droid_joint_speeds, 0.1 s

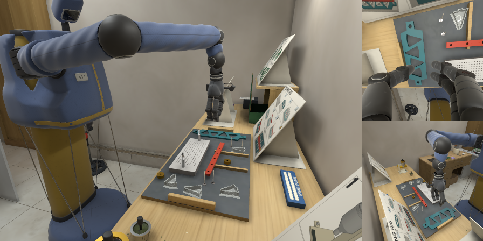R joints 98 16 -92 83 -83 10 -101, 843 65 141, 2 14 -99, -19 -97 -14, 40, tips 0 -32 176, 15 30 178, -15 30 178. Torso joints 598. Base. Camera 994 -902 428, -31 90 -31, 95 32 -2

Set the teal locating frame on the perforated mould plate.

[0.24, -0.39, -0.61, -0.31, 0.10, 0.30, -0.43, 0.74, 0.000, 0.000, 0.000, 0.000, 0.000, 0.000, 0.000, 0.000, 0.000, 0.006, 0.000, 0.000, 0.00]
